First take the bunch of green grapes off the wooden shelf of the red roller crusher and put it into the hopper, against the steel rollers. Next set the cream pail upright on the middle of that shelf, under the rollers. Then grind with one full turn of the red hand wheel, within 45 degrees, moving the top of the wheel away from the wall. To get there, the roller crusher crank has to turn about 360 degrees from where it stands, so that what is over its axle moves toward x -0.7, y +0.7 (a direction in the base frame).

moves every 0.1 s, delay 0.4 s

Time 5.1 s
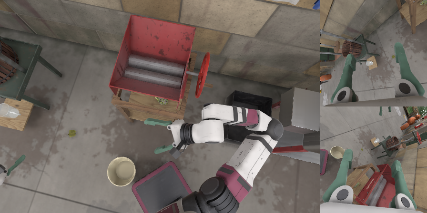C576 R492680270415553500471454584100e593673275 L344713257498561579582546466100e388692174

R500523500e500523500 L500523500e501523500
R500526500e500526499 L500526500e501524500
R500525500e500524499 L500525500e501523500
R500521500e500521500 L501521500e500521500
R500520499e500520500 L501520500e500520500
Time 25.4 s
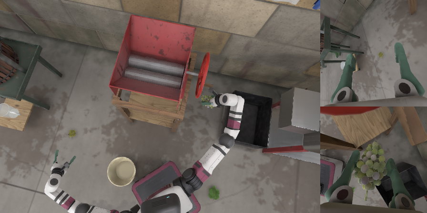C576 R576820343466591524582516554069e594793275 L344843257498562579582546466100e388824174

R500480500e500480500 L500481499e500481500
R500480500e500480501 L500480500e500480500
R500480500e500480500 L500480500e500480500
R500479499e500480500 L500480500e500480500
R500479499e500480500 L500480500e500481500
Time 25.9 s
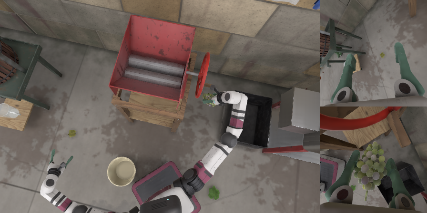C576 R576809343466591524582516554069e594782275 L344832257498562579582546466100e388813174

R500480500e500481500 L499481500e500481500
R500481500e500481501 L499481499e500481500
R500481499e500481500 L500482500e500481500
R500482499e500481500 L500483500e501482500
R500484500e501482500 L500485500e501483500
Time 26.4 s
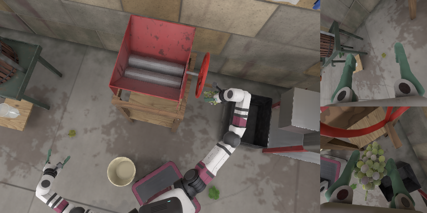C576 R576798343466591524582516554069e594771275 L344821257498561579582546466100e388802174

R500488500e501486499 L500489499e501486499
R500493499e501492500 L500494499e501492499
R500497499 L500497500
hold
L500499500
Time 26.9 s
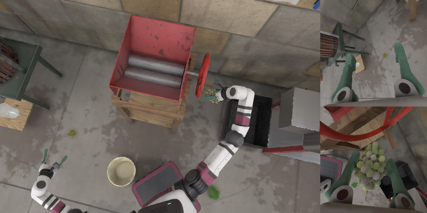C576 R576789343466591524582516554069e594761275 L344811257498561579582546466100e388791174

hold
hold
R500498500
R500496500e499496501 L500497500e500497500
R500492499e500493500 L500493500e500493500
R500488499e500489500 L500489500e500489500
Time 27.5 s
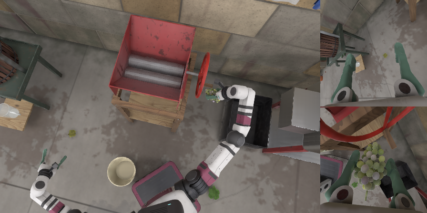C576 R576787343466591524582516554069e594759275 L344810257498561579582546466100e388789174

R500484499e500485500 L500485499e500484500
R500481500e499481501 L500481499e500481500
R500477500e499479501 L500478499e500479500
R500474499e498477502 L500474500e499477500
R500475499e499478501 L500475500e499478500
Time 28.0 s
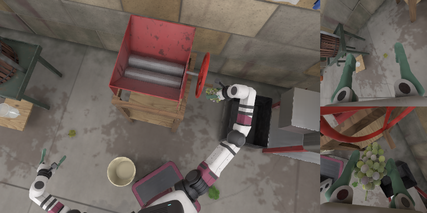C576 R576784343466591524582516554069e594756275 L344807257498561579582546466100e388787174

R500478500e499480501 L500479500e500480500
R500481500e500481500 L500482500e500481500
R500481500e500481500 L500482500e500481500
R500479499e500480500 L500481499e500481500
R500480499e500480500 L500480499e500481500
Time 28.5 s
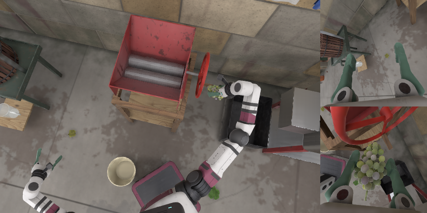C576 R576772343466591524582516554069e594745275 L344794257498561579582546466100e388775174

R500481499e500481500 L500481500e500481500
R500481500e500481501 L500482500e500481500
R500479500e499480501 L500480500e500480500
R500480499e499480501 L500480500e500480500
R500480499e500481500 L499481499e500481500
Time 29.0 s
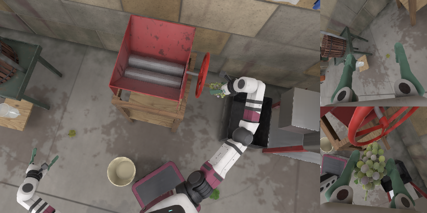C576 R576761343466591524582516554069e594734275 L344784257498561579582546466100e388764174

R500481500e500481500 L500482499e500482500
R500479500e499480501 L500480500e500480500
R500479499e500480500 L500480500e500480500
R500481499e500481500 L500481500e500481500
R500480499e499481501 L500481499e500481500
